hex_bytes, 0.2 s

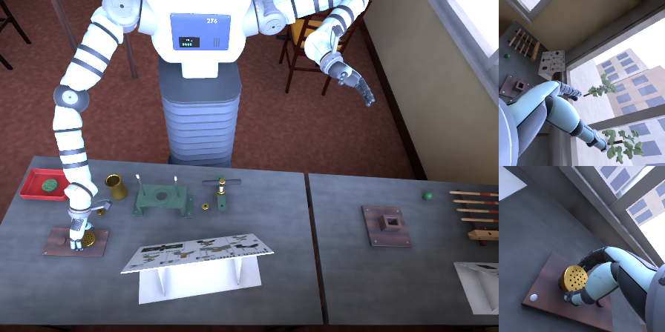R -433 1049 335, 0 100 0, -25 0 -97, 47, tips 13 8 105, 20 68 105, 5 68 105. L 340 477 566, -11 -17 -98, -92 -35 17, 81, tips 13 10 103, 18 -89 104, 3 -89 105. Base. Camera 1094, 11 83 54, 99 -13 0

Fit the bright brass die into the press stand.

7FD8007A2800800800990800800800800800800800800800800800800800800800000800800800800800800800800800800800800
